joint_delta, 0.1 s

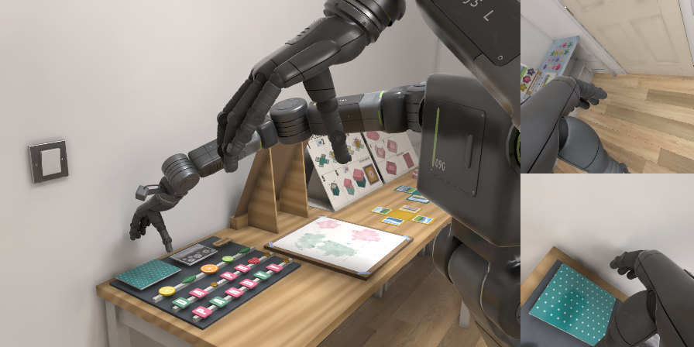R joints 79 39 -101 58 53 -59 82, 630 -404 111, -1 0 -100, 70 -71 -1, 96, tips 15 -18 120, 21 112 121, 4 113 122, -13 113 118, -29 110 98. L joints 94 59 -50 113 79 -106 46, 419 284 494, 0 0 -100, -100 0 0, 96, tips 15 12 123, 21 -106 124, 4 -106 125, -13 -107 122, -28 -104 102. Torso joints 387. Base. Camera 513 765 609, -13 -95 -27, -99 13 0

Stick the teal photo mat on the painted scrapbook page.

R447443511372503567470500t500500500i500500500m500500500r500500500 L501500500500501499500500 B500500500
